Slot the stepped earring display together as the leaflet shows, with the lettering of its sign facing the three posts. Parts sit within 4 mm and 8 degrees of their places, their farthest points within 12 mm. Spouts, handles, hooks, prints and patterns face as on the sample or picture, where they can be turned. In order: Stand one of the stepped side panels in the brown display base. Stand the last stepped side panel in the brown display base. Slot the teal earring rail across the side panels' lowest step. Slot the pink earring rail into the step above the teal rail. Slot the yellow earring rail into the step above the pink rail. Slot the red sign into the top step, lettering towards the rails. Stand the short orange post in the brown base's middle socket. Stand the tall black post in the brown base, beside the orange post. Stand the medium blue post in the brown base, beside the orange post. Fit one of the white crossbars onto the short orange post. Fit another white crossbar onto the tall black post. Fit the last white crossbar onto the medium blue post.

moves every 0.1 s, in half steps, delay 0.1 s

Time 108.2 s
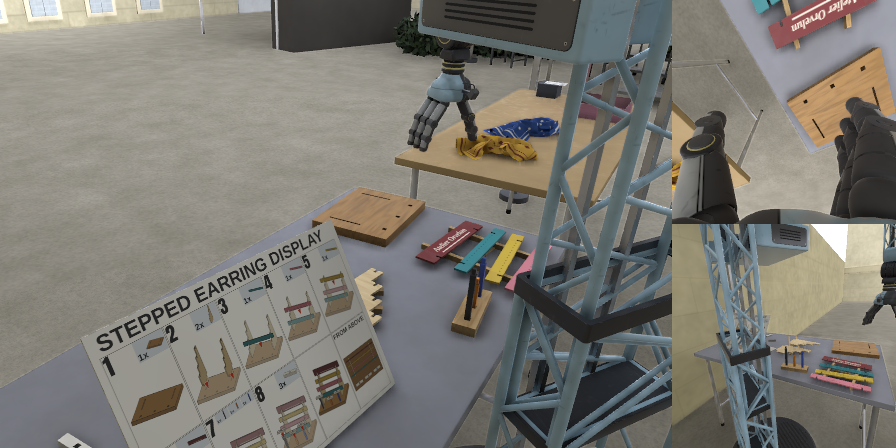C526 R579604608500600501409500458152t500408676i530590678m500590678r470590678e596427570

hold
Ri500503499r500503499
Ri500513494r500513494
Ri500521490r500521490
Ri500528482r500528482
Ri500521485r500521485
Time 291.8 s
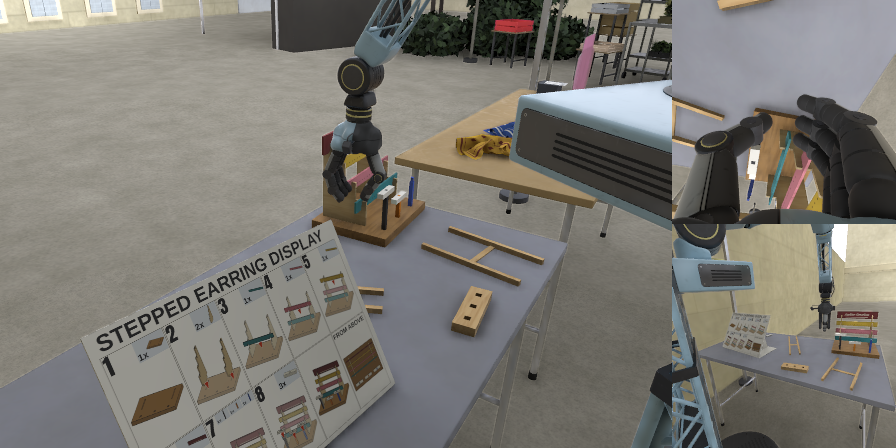C526 R509621544497600502404497529031t500472676i530525678m500526678r470525678e569459508

R409522415500476500500
R411522413498476500500e436522472
R411520413498474500500e440524472
R413520417500474500500e436524466
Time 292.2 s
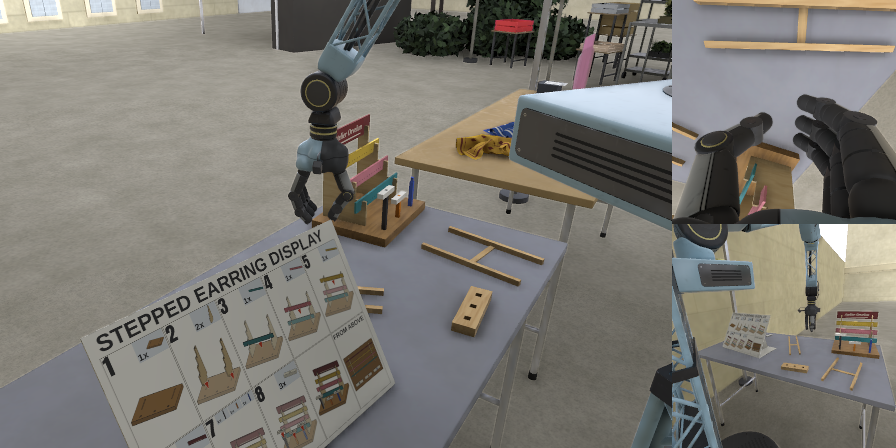C526 R490626525497600501401497510031t500472676i530525678m500526678r470525678e554463501

R411522415500474500500e434528462
R409522413500474500500e436532462
R411520413500474500500
R413520413500474502500
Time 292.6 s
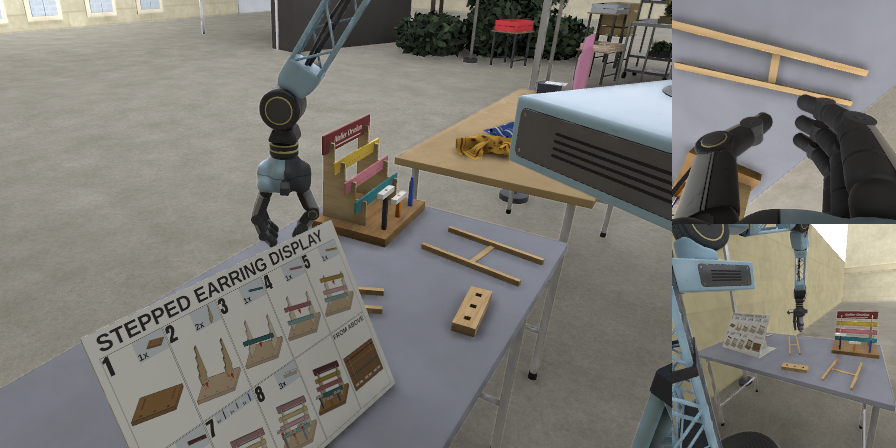C526 R470631506498600500400498490031t500472676i530525678m500526678r470525678e540470493

R411520415500474502500
R411522415500474500500
R411522415500476500500
R411522413500476502500
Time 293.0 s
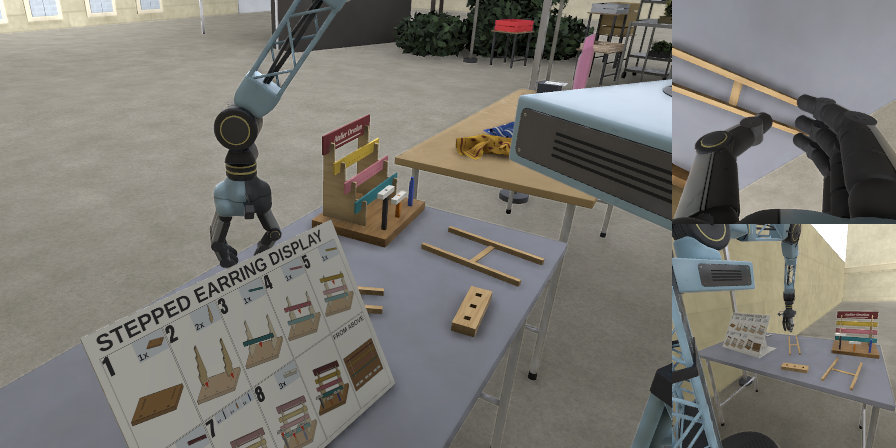C526 R451636487498600500404498471031t500472676i530525678m500526678r470525678e527479483

R411522413500474502500e450552452
R411520415500474502500e454556452
R411520415500474502500e454558446
R411522413500474502500e456560440
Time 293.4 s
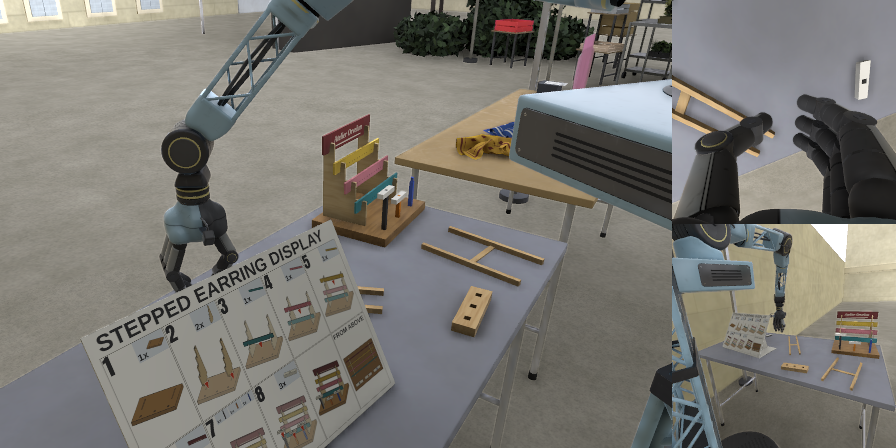C526 R431640469498600499412498453031t500472676i530525678m500526678r470525678e516491472

R413522413500474502500e456566436
R417522419500476502500
R425520429500478502500
R442518444500484502500
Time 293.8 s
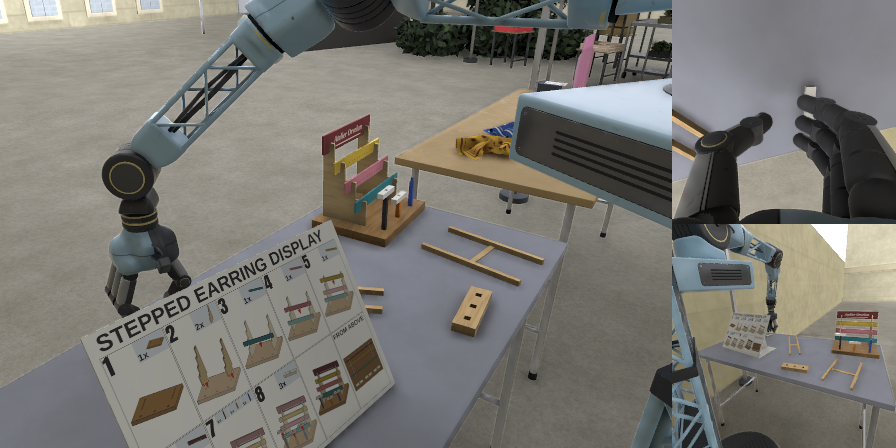C526 R414645451498600498422497438031t500472676i530525678m500526678r470525678e507506457

R462514462500490502500
R482508482
R496502496500498502500
hold
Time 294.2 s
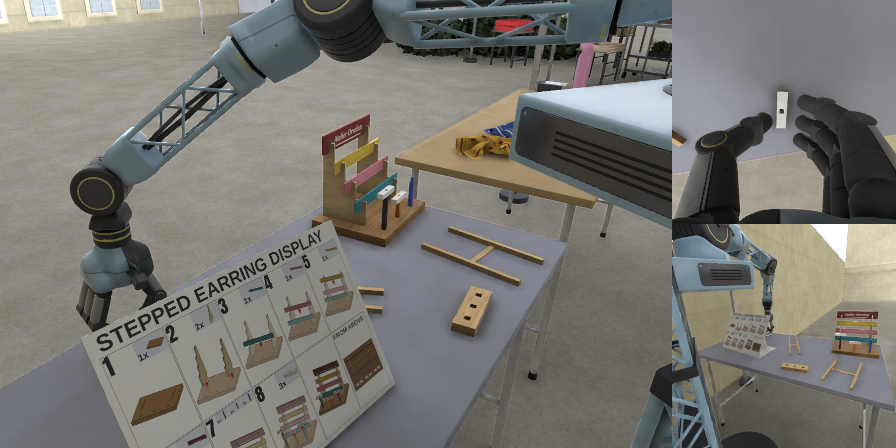C526 R408647446498600498425497434031t500472676i530525678m500526678r470526678e505512452

hold
hold
R500514502
R500528502
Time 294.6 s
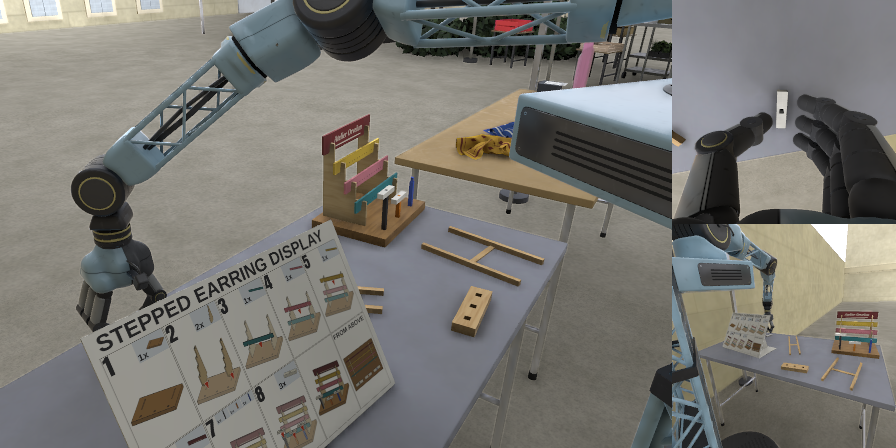C526 R408648446497600498425497434031t500472676i530525678m500526678r470526678e505513451

R500536502
R500534502t500503500i500498500m500498500r500498500
R502530500t500506500i500494500m500495500r500495500
R500522500500500502500m500495500
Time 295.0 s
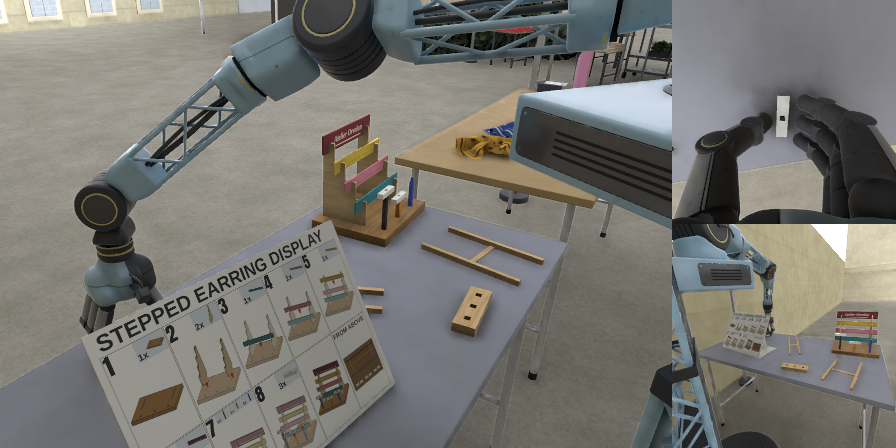C526 R408655446498600498425497434027t500474676i530524678m500524678r470524678e505520449

R500512500t500506500i500494500m500495500r500495500
Rt500506500i500494500m500495500r500495500
Rt500506500i500494500m500495500r500495500
Rt500506500i500494500m500495500r500495500
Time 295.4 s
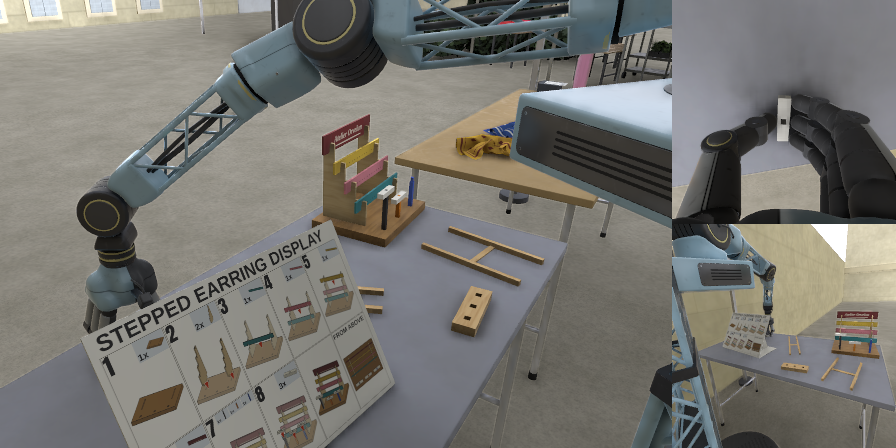C526 R408656446497600498425497434016t500479676i530517679m500518678r470518678e505521449

Rt500501500i500499500m500494500r500499500
Rt500503499i500498499m500499500
Rt500508497i500496498m500497499r500497499
Rt500513495i500493498m500495498r500494498
R500500500t500518492i500491496m500492496r500491496
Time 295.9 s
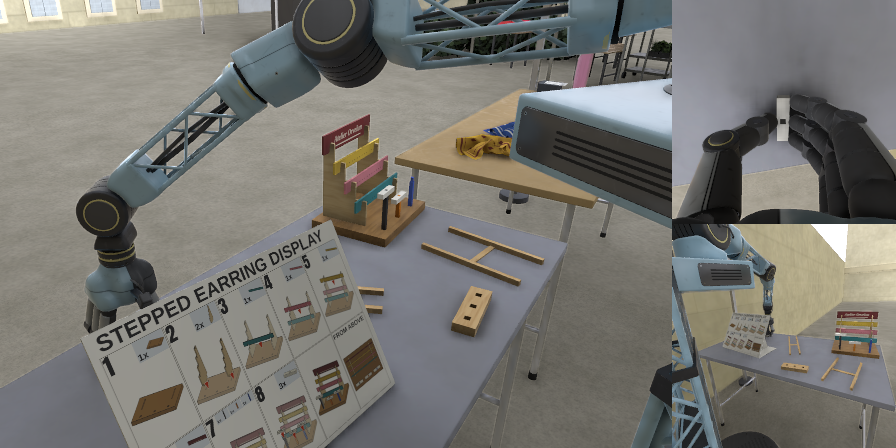C526 R408656446497600498425497434014t500480676i530516678m500517679r470518678e505521449

R500480500t500523489i500488495m500489495r500488495
R504456504498502500500t500523489i500487495m500488495r500488495
R524442528500506500500
R548444556500512500500e524420568
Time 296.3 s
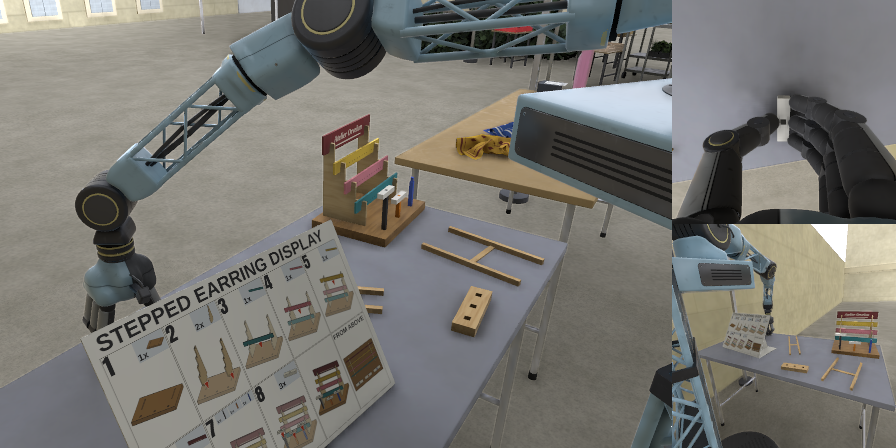C526 R409651447497600498424496435011t500481676i530515678m500516678r470517678e506512453

R567452578500516500500
R577458587498518498500
R579458589498518498500
R579460589500518498500
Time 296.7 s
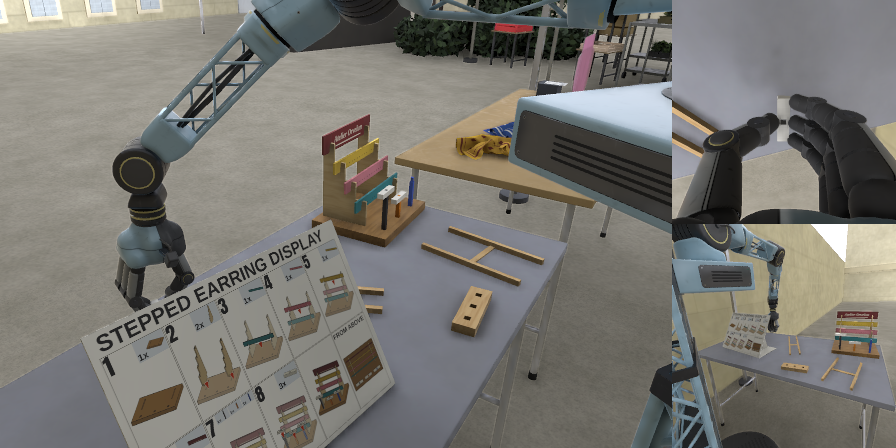C526 R423641464497600498417496445011t500481676i530515678m500516678r470517678e515494470

R579462589500518498500
R579462589500520498500
R579462589500520498500
R579462589500518498500e560450558
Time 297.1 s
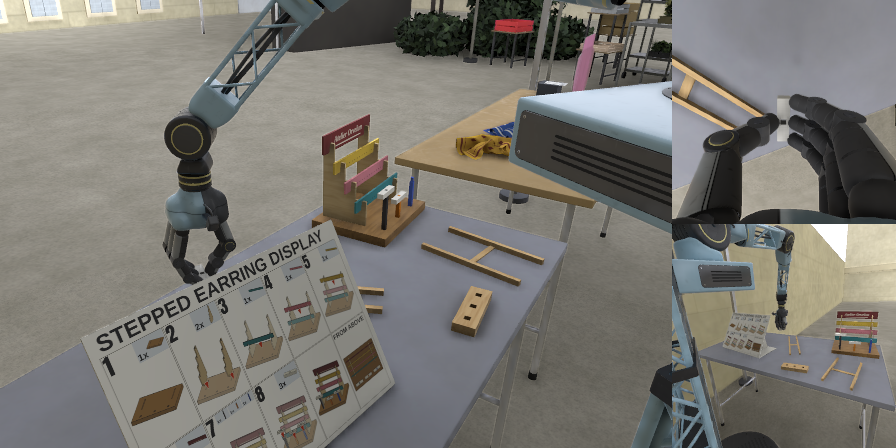C526 R440632483496600499410496457011t500482676i530515678m500516678r470517678e526480481

R577462589500518498500
R577462589500518500500
R579464587498518500500
R579462587500520498500
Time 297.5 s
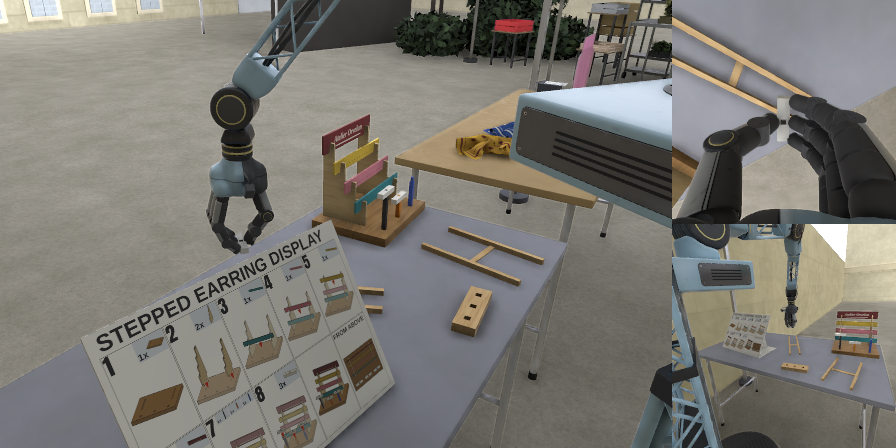C526 R457624502496600500405496470011t500482675i530515678m500516678r470517678e540470493

R577462589500520498500
R577462587500518498500
R577462589500518500500
R579462589500518500500e570474536
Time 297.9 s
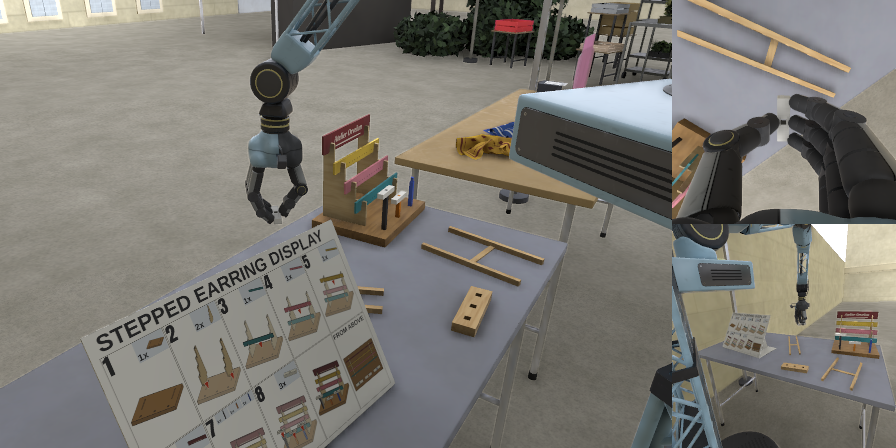C526 R474616522497600500401497484011t500482675i530515678m500516678r470517678e553462500

R579462589500518500500e568478534
R577464589500520498500e568480530
R577466589500520498500e564484528
R579468589500518500500e562486526
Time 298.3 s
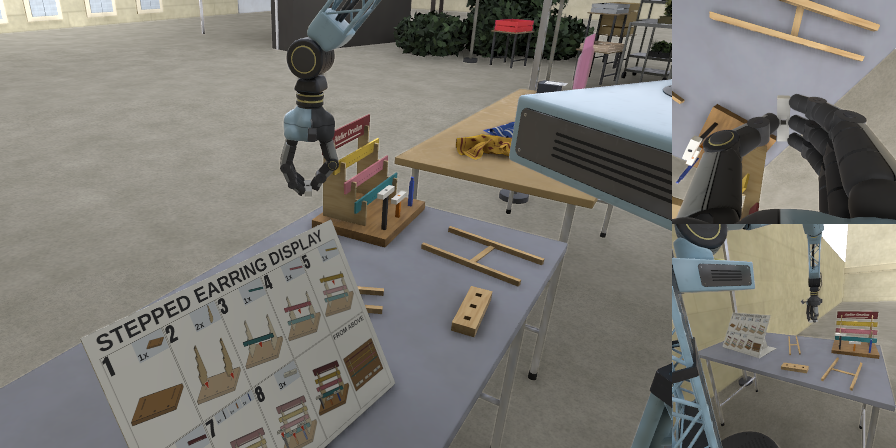C526 R491608541497600501400497498011t500482675i530515678m500516678r470517678e568457507

R579470591500518500500
R581476591500520500500
R581488591500520500500
R581498593500520500500
